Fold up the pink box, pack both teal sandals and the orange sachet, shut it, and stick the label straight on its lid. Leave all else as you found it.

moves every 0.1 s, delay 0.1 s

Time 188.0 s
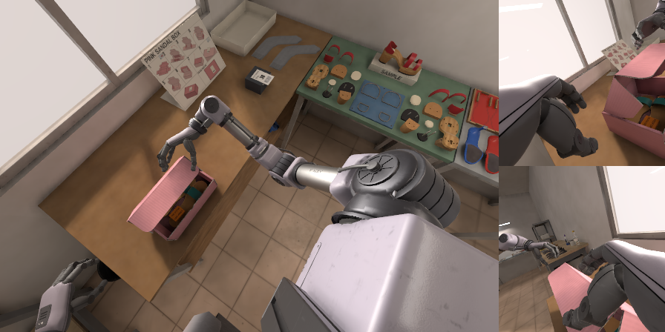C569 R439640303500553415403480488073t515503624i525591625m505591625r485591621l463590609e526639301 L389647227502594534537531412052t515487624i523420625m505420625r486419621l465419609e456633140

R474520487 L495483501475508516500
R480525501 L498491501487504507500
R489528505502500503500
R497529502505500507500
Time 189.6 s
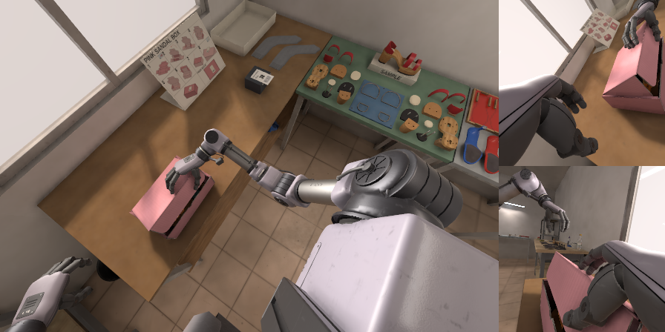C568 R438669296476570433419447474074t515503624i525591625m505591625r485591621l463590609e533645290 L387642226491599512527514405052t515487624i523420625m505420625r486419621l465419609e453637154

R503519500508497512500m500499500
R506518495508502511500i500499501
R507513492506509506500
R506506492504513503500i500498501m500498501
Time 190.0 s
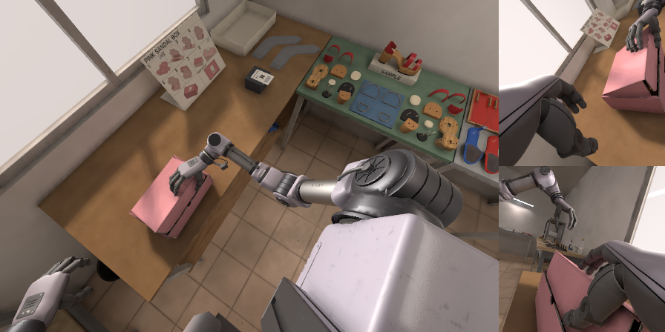C568 R439676295464572441426440471074t514502624i525591626m505591625r485591621l463590609e538647286 L387642226491599512527514405052t515487624i523420625m505420625r486419621l465419609e453637154

R506503491504513502500i500498500
R506505491504512502500t501501500
R506508491503511502500t502500500m500498500
R507512493502508501500
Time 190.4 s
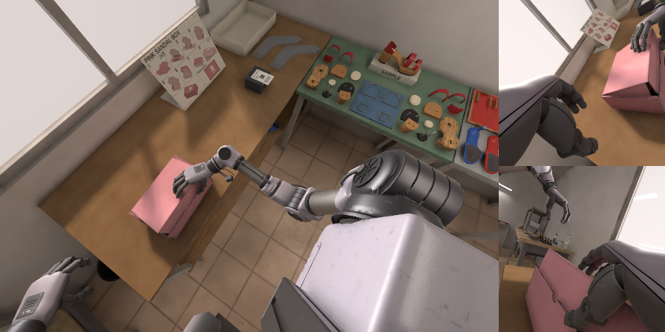C568 R441678292452574453423438482072t514504624i524591626m505591626r485591621l463590609e547651275 L387642226491599512527514405052t515487624i523420625m505420625r486419621l465419609e453637154

R506517495t501499500
R505520496m500498499 L500500500
R504520497m500497499
R504519498i500501500
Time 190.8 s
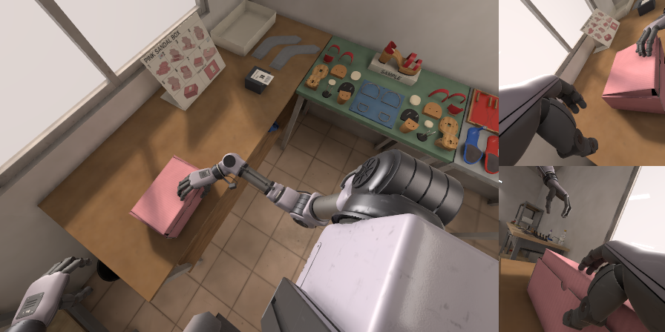C568 R443685291450574455423438484073t515503624i524590626m505591625r485592621l463590609e549651273 L387642226491599512527514405052t515487624i523420625m505420625r486419621l465419609e453637154

R503518498i500501500
R501512499r500499501
R500505500r500498501
R500494500
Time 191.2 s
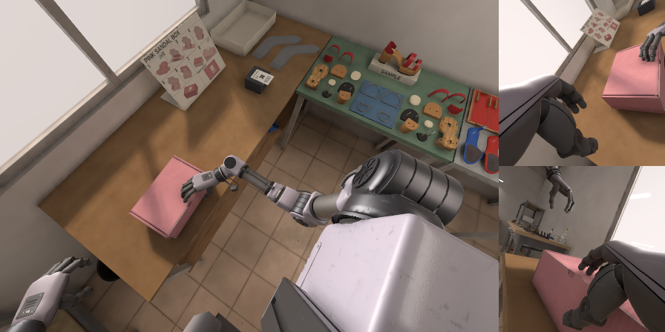C568 R443690290450574455423438484072t515503624i524590626m505590625r485593622l463590609e549651273 L387642226491599512527514405052t515487624i523420625m505420625r486419621l465419609e453637154

R500480500r500497500
R505464501m500501501r500499500
R515451504
R522444505
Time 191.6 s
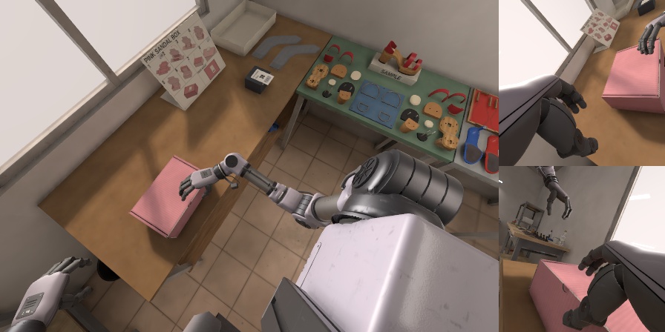C568 R446676291450574455423438484072t515503624i524590626m505590626r485590622l463590609e553651272 L387642226491599512527514405052t515487624i523420625m505420625r486419621l465419609e453637154

R524441506m500501500
R518454504
R509478501499500500500
hold
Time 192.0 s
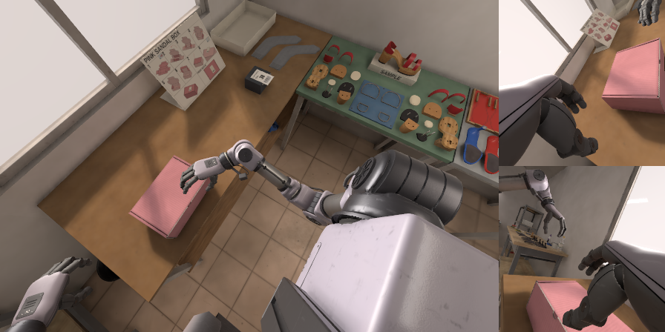C568 R454658293450574455423439484073t515503624i524590626m505591626r485590622l463590609e560651275 L387642226491599512527514405052t515487624i523420625m505420625r486419621l465419609e452637154

hold
hold
B501498499
B504493495
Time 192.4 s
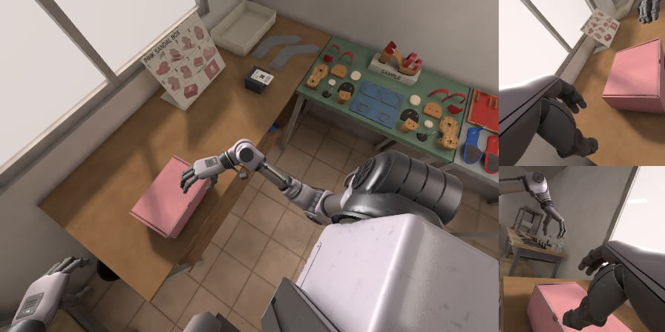C569 R454658293450574455423438484073t515503624i524590626m505591626r485590622l463590609e560651275 L387642226491599512527514405052t515487624i523420625m505420625r486419621l465419609e453637154

B508485490
B512476485
B516468480
B520461475
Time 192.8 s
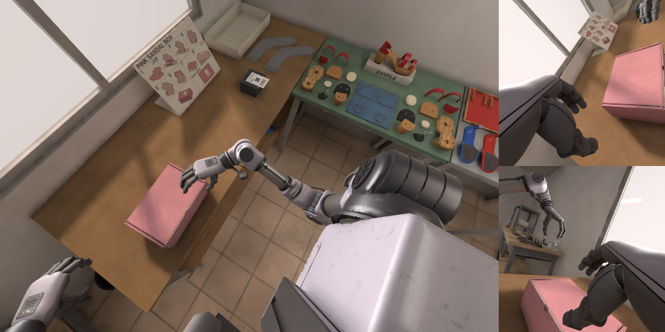C569 R454658293450574455423438484073t515503624i524590626m505591626r485590622l463590609e560651275 L387642226491599512527514405052t515487624i523420625m505420625r486419621l465419609e453637154

B523454471
B524450468
B526445465
B529441462
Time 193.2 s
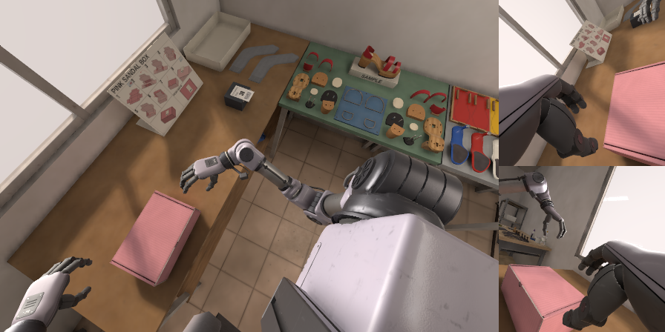C569 R454658293450574455423438484073t515503624i524590626m505591626r485590622l463590609e560651275 L387642226491599512527514405052t515487624i523420625m505420625r486419621l465419609e453637154

B530438460
B531437459
B530438460
B530439461
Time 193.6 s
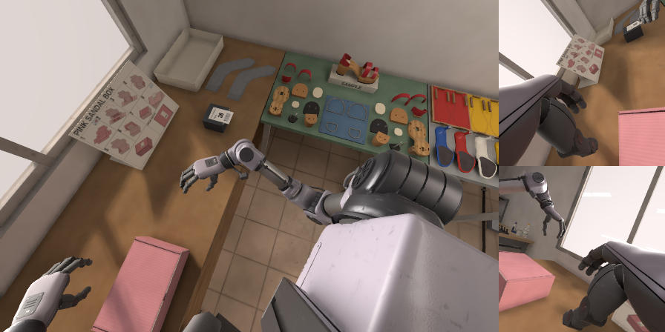C568 R454658293450574455423438484073t515503624i524590626m505591626r485590622l463590609e560651275 L387642226491599512527514405052t515487624i523420625m505420625r486419621l465419609e453637154

B529439461
B528443464
B526447466
B523453469
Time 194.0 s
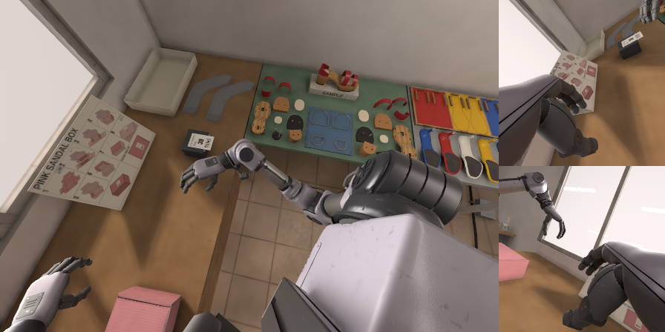C568 R454658293450574455423438484073t515503624i524590626m505591626r485590622l463590609e560651275 L387642226491599512527514405052t515487624i523420625m505420625r486419621l465419609e453637154

B521457472
B518464477
B515471481
B511480487
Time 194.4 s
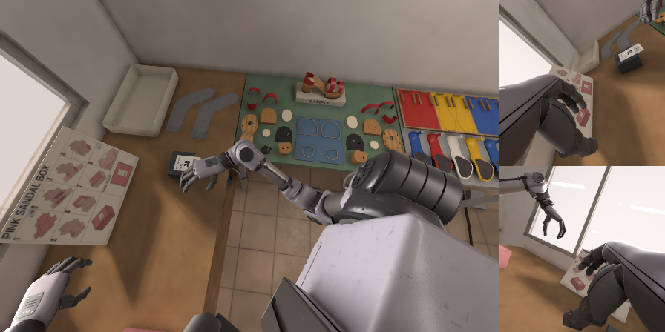C568 R454658293450574455423438484073t515503624i524590626m505591626r485590622l463590609e560651275 L387642226491599512527514405052t515487624i523420625m505420625r486419621l465419609e453637154

B507487491
hold
hold
hold
